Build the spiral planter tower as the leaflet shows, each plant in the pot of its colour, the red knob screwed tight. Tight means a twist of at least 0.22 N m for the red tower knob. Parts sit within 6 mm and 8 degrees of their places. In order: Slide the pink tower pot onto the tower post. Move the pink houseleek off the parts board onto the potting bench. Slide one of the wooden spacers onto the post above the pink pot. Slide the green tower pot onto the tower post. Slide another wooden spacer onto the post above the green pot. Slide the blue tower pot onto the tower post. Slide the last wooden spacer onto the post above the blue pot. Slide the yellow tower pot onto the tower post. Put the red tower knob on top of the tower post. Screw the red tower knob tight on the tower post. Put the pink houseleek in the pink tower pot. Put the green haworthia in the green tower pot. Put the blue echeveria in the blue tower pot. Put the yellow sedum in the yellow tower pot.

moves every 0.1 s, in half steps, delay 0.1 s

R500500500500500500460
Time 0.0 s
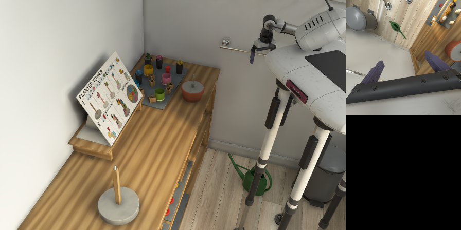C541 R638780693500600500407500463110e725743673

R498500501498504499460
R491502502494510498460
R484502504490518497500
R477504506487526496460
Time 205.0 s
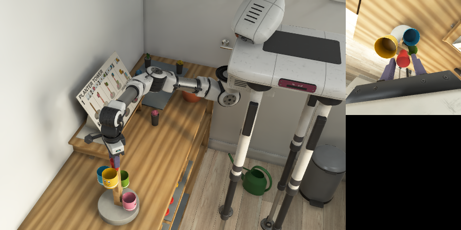C541 R461774492500600500444500583043e494733575

R500500500500386500500
R500500500500388500500
R500500500500388500500
R500500500500388500500
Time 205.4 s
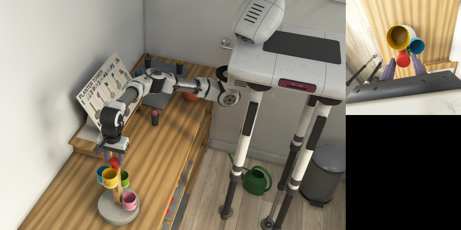C541 R461774492500600500401500515043e493735574

R500500500502386501500
R500500500502386501500
R500500500500388500500
R500500500500388500500
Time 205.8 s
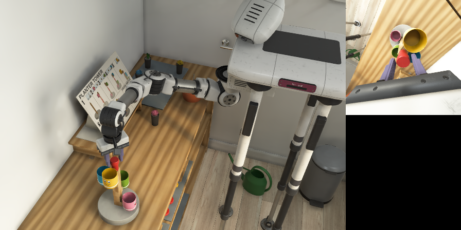C541 R461774492500600500421500438043e493737574

R500500500500388500500
R500500500502386501500
R500500500502386501500
R500500500501388498500
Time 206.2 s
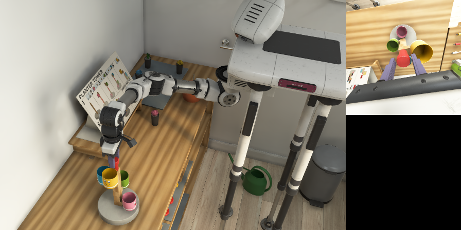C541 R461774492500600500491500400043e493738574

R500500500501388498500
R500500500500396500500
R501500498500414500500
R500502500502442501500
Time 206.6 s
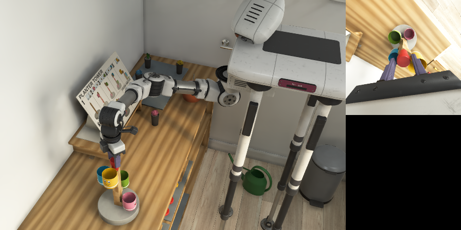C541 R461774492500600500565500424043e492739574

R500502500500472500500
hold
hold
hold
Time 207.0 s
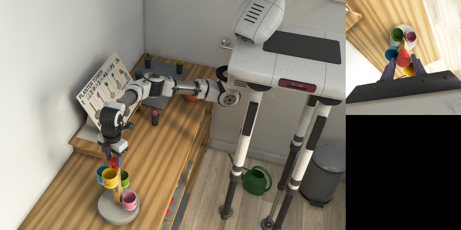C541 R461774492500600500583500443043e492740574

R500500500502502501460
R500500500502500501460
R500500500500500500460
hold
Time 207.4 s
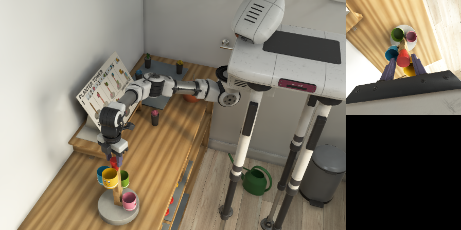C541 R461774492500600500582500443043e493739573

R500500500
R500500500500500500467
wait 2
R500502500
R500508500
R500510500500510500500
R500510500500524500500
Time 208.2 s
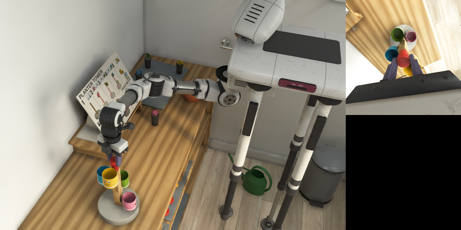C541 R461774492500600500582500443033e492739573

R500510500500552500500
R500510500500584500500e503486505
R500510500500596500500e504482507
R500510500500586500500
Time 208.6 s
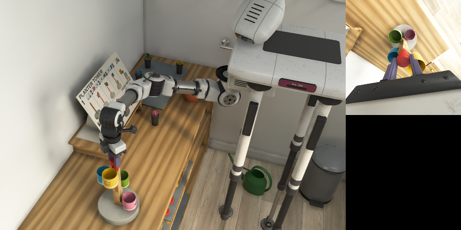C541 R461774492500600500557500418033e493738574

R500510500500560500500
R500510500500530500500
hold
hold
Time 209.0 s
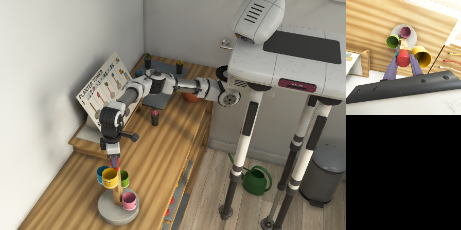C541 R461774492500600500517500401033e493736574

R500510500500516500500
R500512500500538500500
R500512500500570500500
R500512500500594500500
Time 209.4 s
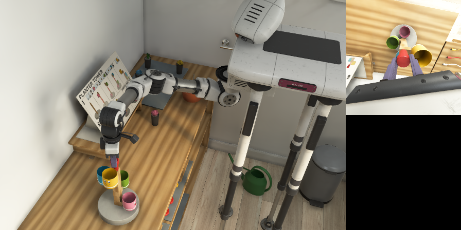C541 R461774492500600500504500400033e493736574

R500512500500594500500
R500512500500576500500
R500510500500544500500
hold
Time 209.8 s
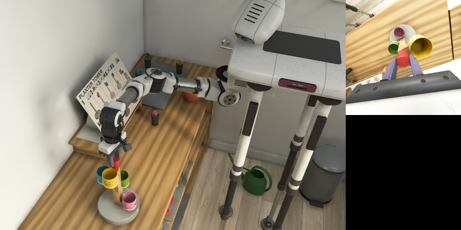C541 R461774492500600500446500416033e494734574

hold
hold
R500512500500516500500
R500512500500538500500
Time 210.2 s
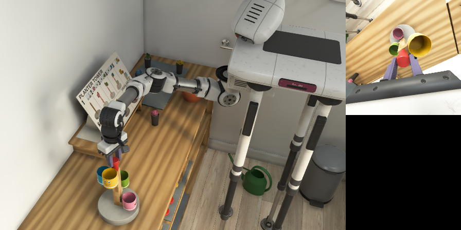C541 R461774492500600500440500420033e494734574

R500512500500570500500
R500512500500594500500
R500512500500594500500
R500512500500576500500
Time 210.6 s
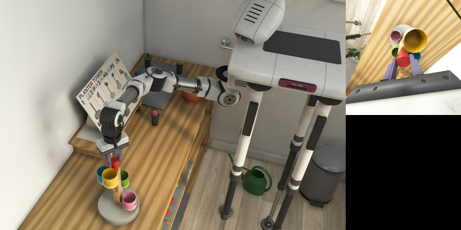C541 R461774492500600500412500453033e494733574

R500512500500544500500
hold
hold
hold
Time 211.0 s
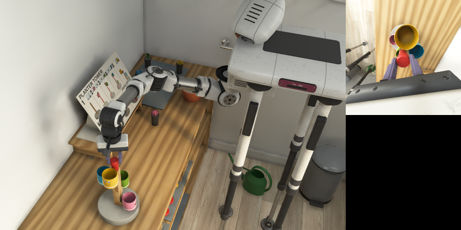C541 R461774492500600500401500487033e494732574

R500512500500518500500
R500512500500538500500
R500512500500570500500
R500512500500594500500
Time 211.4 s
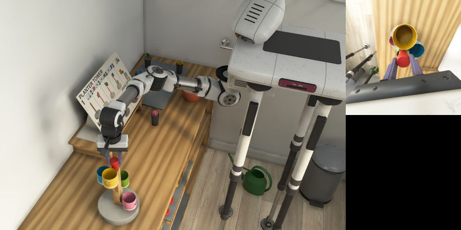C541 R461774492500600500400500500033e495732574

R500512500500594500500
R500510500500576500500
R500508500500546500500
R500508500
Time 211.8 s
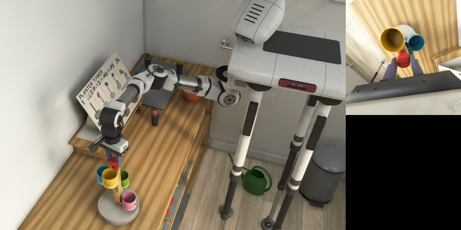C541 R461774492500600500417500556034e495730575

R500508500500506500500
hold
hold
R500508500500518500500
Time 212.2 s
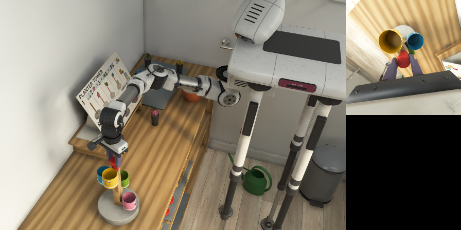C541 R461775491500600500421500562033e495730575

R500510500500530500500
R500510500500526500500
hold
hold
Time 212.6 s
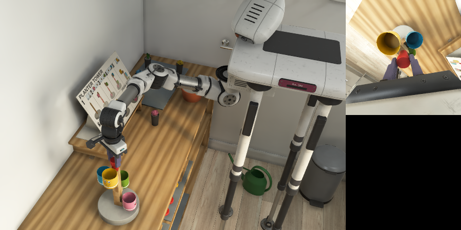C541 R461775491500600500430500572033e495729575

hold
R500510500501504498536
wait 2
R500510500500502500500
hold
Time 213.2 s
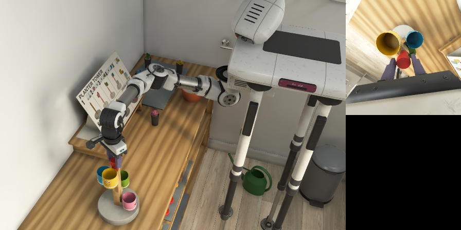C541 R461776491500600500431500572048e495729575

hold
hold
hold
R500488500
R500464500
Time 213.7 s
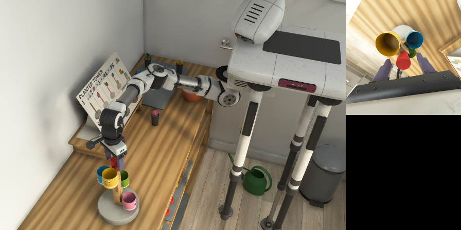C541 R461776491500600500431500573069e495730575

R502442507
R504432516499498502500
R509442540497496503500
R518466572494494507500
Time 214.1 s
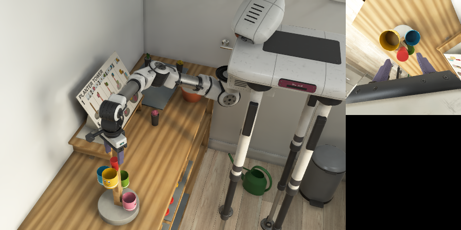C541 R461766493499600499431500572069e497725575

R523496597494492507500e492504625
R525516604494492507500e494522632
R524528601492492506500e504524631
R526532600492492506500e516520628
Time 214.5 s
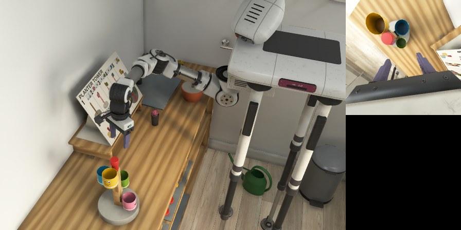C541 R465763511494600495427500569069e496724598

R526536600492492506500
R526540600492492506500
R524542599492492506500
R525540597492492506500
